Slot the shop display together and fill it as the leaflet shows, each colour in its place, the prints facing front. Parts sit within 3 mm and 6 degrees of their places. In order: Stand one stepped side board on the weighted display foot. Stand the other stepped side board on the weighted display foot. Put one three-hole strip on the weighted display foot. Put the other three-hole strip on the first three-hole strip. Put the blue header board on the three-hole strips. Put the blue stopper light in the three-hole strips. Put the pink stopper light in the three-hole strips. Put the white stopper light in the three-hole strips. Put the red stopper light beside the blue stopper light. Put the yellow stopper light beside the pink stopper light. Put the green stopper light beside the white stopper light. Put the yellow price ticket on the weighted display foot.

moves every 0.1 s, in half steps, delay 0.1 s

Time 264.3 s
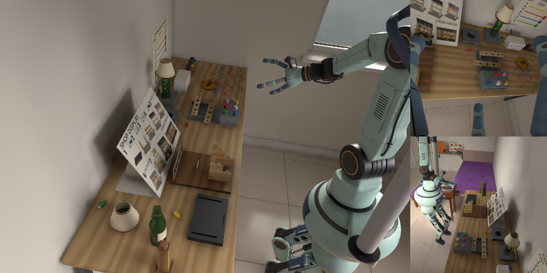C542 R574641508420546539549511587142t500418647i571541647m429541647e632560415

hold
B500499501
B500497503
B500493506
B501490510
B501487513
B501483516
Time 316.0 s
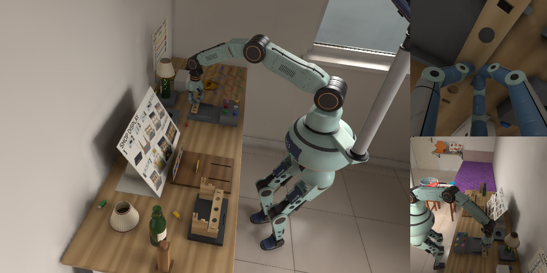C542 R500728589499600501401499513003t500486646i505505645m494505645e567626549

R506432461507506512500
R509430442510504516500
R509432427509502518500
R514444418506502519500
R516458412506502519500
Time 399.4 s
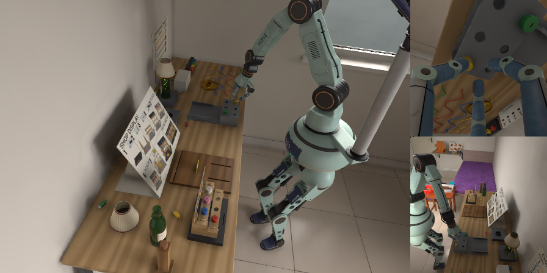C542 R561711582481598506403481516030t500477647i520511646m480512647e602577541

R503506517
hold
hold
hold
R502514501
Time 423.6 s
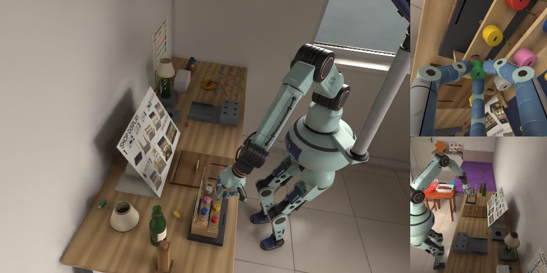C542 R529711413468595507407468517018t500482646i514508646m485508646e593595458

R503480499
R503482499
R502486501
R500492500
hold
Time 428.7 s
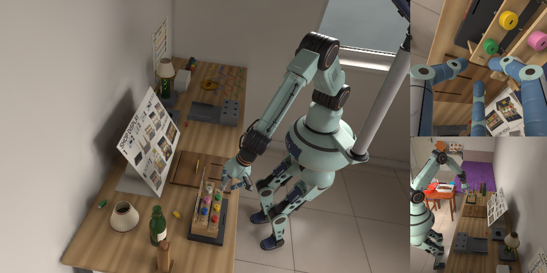C542 R536705421476597505405475517032t500476646i521512647m479512647e596587465

R493514592503502486500t500501500i497498499m503498499
R476520582500502487500t500505498i493496497m507496497
R459524569499502488500t500501500i498499499m503498499
R446528560497502492500t500504499i495497498m506497498
R440530555495500493500t500499502i503502502m497502502
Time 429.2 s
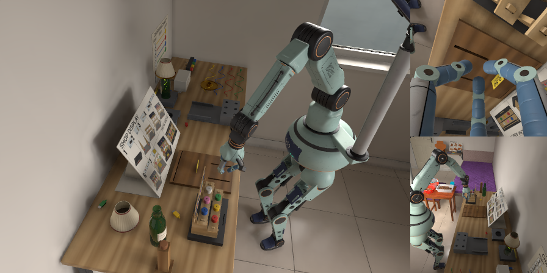C542 R534709444487599507403486518017t500482645i514508645m487508645e591585475

R438532554492498494500t500499501
R436532553492498498500
R436530553491500500500m498501500
R442528550493500501500
R446528547495500502500
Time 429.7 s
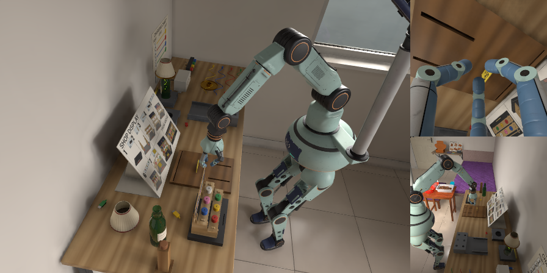C542 R517718459492600500402492518021t500481647i516509647m484509647e579594482

R457522537495498502500
R472514524495496502500
R488506512496496503500
hold
hold
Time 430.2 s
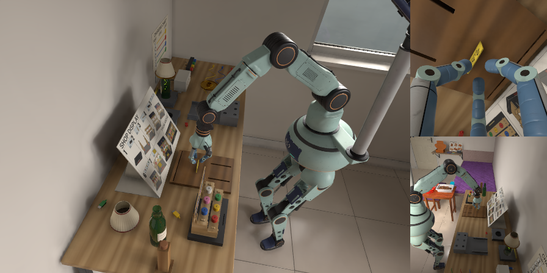C542 R507723467491599495402492516022t500481647i516510647m484510646e572600487

hold
R498516499
R499530497
R499532497
R503528499
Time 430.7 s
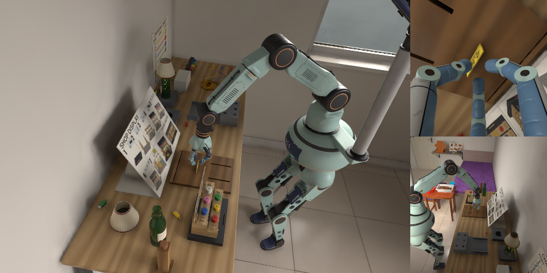C542 R507726467491599495402492516022t500481647i516510647m484510646e571602487

R504518500
R503508499
hold
R500502500
Rt500505500i496497500m504498500
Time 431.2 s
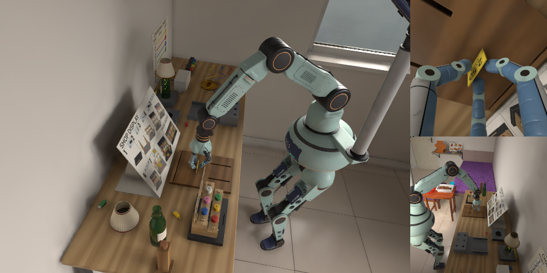C542 R507730467490599495402491516022t500481647i516510647m484510646e570604486

hold
Rt500505500i495497500m504498500
Rt500505500i495497500m504497500
Rt500505500i495497500m504497500
Rt500505500i495497500m504497500
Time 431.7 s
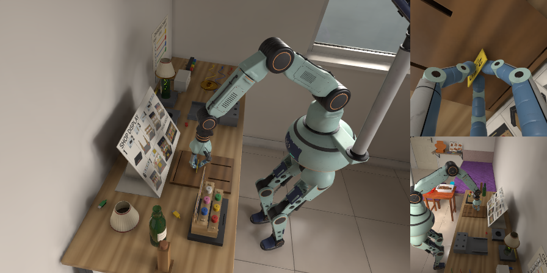C542 R507730467490599495402491516009t500488647i511506647m488507647e570604486

Ri495497499m504498500
Rt500500499i499500499m505497500
Rm505497500
Rt500503499i497498499m502498499
Rt500507498i493495497m505497496
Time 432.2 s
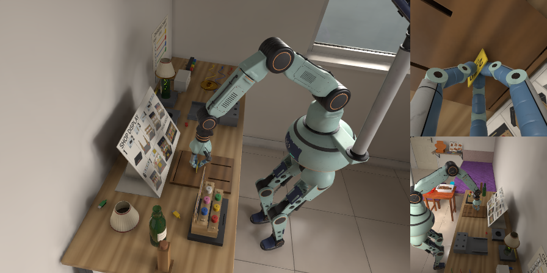C542 R507730467490599495402491516003t500489647i508505647m493504648e570604486

Rt500510496i489493494m508495493
Rt500511495i488492493m511493493
hold
Ri489493493
R500500500
hold
R500498500
R500490500
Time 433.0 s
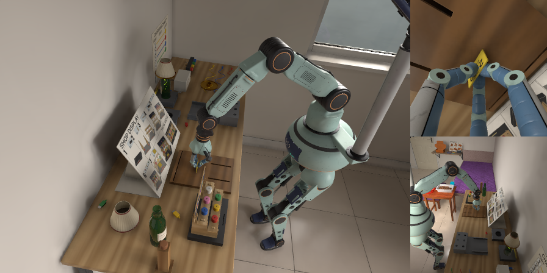C542 R507730467491599495402491516000t500491647i506504647m494504647e570604486

R501482498
R506474496
R517468488
R545474468504500502500
R571486450505500503500
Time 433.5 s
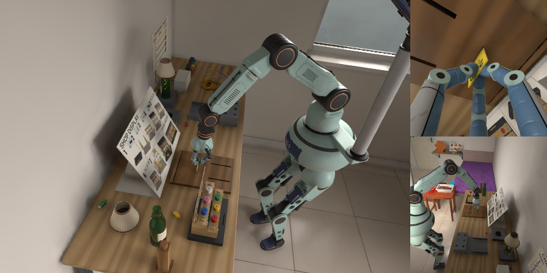C542 R509725466490599495402491516000t500491647i506504647m494504647e573600486

R585490441505502504500
R587492440505502504500
R588492439507500504500
R585492437507500504500
R573492433505502503500
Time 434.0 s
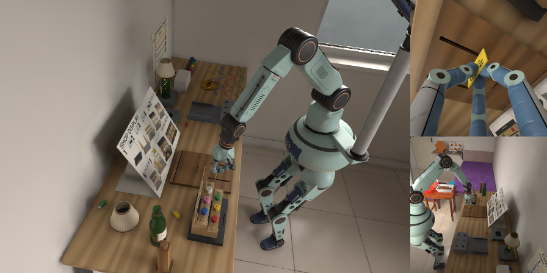C542 R531722450486599500402486516000t500491647i506504647m494504647e585590476

R559494429505502503500
R541498420505502503500
R522500415505502504500
R504502406505502504500
R491502400505500504500
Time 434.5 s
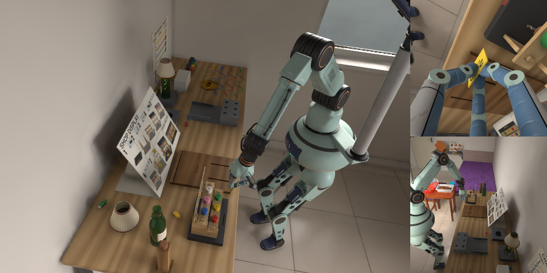C542 R545720429482598505403482517000t500491647i506504647m494504647e593590464

R485504404505500503500
R481504411503500504500
R478506427501500503500
R477506446
R481504466
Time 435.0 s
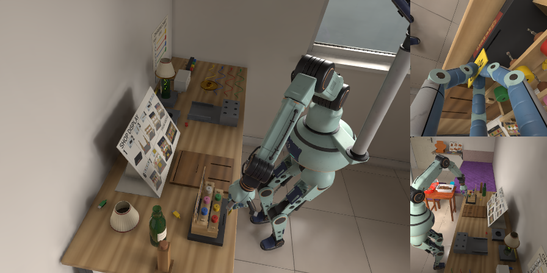C542 R541721405480597510404478517000t500491647i506504647m494504647e593603450

R487502480
R494500490
hold
hold
hold
